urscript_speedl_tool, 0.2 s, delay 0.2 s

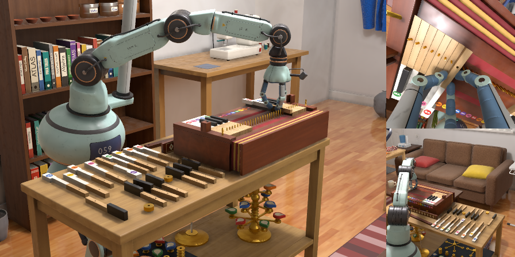R 292 477 1792, -2 100 2, -68 0 -73, 16, tips 0 -15 147, 14 9 146, -14 9 145. Base. Camera 602, 0 30 95, 100 1 0

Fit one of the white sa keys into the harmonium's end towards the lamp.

speedl(in_tool([0.000, 0.000, 0.000, 0.00, 0.00, 0.00]), a=5)
rq_move(198)
set_thumb([0.000, -0.060, 0.016])
set_index([0.022, 0.043, -0.002])
set_middle([-0.020, 0.037, -0.001])
set_base([0.000, 0.000, 0.00])
